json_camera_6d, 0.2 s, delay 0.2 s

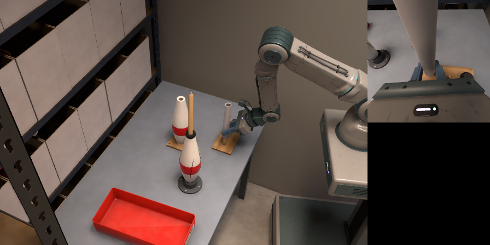R 176 29 1693, -73 32 60, 26 -68 68, 29. Base. Camera 1325, -1 -71 -71
{"arm": {"position": [0.176, 0.029, 1.693], "rotation": [-0.630, -0.655, -0.417, 0.259, -0.684, 0.682], "gripper": 0.029}, "base": [0.000, 0.000, 0.000]}

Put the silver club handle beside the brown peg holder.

{"arm": {"position": [0.176, 0.053, 1.716], "rotation": [-0.630, -0.655, -0.418, 0.259, -0.684, 0.682], "gripper": 0.019}, "base": [0.000, 0.000, 0.000]}
